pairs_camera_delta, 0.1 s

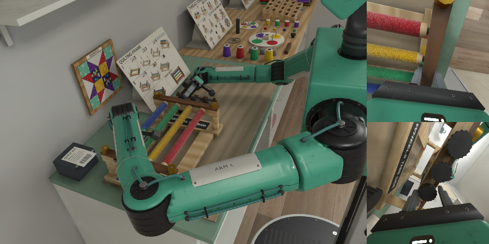R -3 -102 1334, -44 59 -68, 49 -48 -73, 53. L -156 144 1043, 11 78 61, -44 59 -68, 28. Base. Camera 1677, -10 -78 -61

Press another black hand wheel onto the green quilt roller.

R: position x=+1 y=-1 z=+0 rotation rx=-0.1 ry=-0.1 rz=+0.0 grip=+6 | L: position x=+0 y=+0 z=+0 rotation rx=-0.1 ry=+0.0 rz=-0.1 grip=-28
